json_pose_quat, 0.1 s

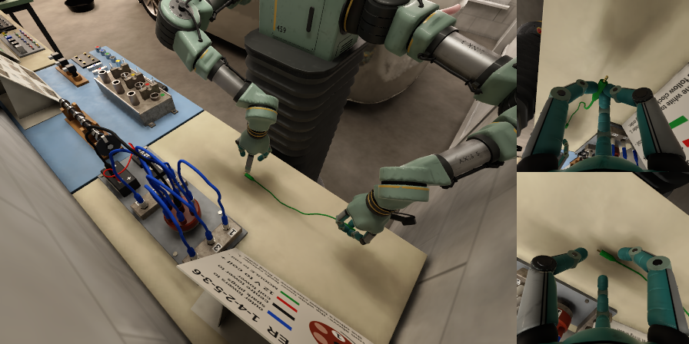R 362 63 901, 0 -17 -98, 0 98 -17, 52, tips 0 -34 146, 29 17 147, -29 17 146. L 384 436 934, 1 -11 -99, 52 85 -9, 5, tips 0 9 144, 14 -8 145, -6 0 143. Base. Camera 749 421 1535, -46 -38 -80, -66 75 2
{"right": {"position": [0.362, 0.063, 0.901], "rotation": [0.001, -0.001, 0.996, -0.088], "gripper": 0.052, "thumb": [0.000, -0.034, 0.146], "index": [0.029, 0.017, 0.147], "middle": [-0.029, 0.017, 0.146]}, "left": {"position": [0.384, 0.436, 0.934], "rotation": [0.022, 0.269, 0.961, -0.053], "gripper": 0.005, "thumb": [0.000, 0.009, 0.144], "index": [0.014, -0.008, 0.145], "middle": [-0.006, 0.000, 0.143]}, "base": [0.000, 0.000, 0.000]}

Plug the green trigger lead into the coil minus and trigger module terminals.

{"right": {"position": [0.362, 0.064, 0.901]}, "left": {"position": [0.385, 0.397, 0.984], "rotation": [0.034, 0.280, 0.954, -0.099], "gripper": 0.009, "thumb": [0.001, -0.007, 0.133], "index": [-0.011, 0.012, 0.125], "middle": [0.014, -0.001, 0.132]}}
